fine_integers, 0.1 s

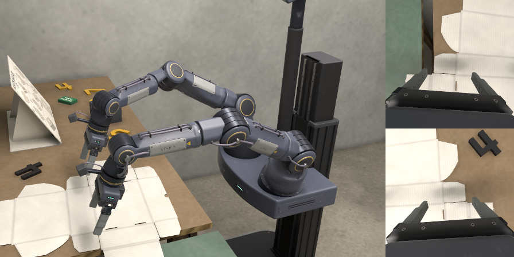R 715 -60 78, 38 2 -93, -7 -100 -5, 110. L 743 244 77, 37 -9 -93, -11 -99 5, 110. Base. Camera 905 1285 844, -36 -83 -43, -92 39 2
71532,-6015,7782,-30496,1267,-5939,11000,74343,24374,7739,30119,-1564,5786,11000,0,0,0

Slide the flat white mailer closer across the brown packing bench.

71578,-5999,7039,-30498,1264,-5934,11000,74396,24370,6948,30116,-1563,5780,11000,-7,0,-1
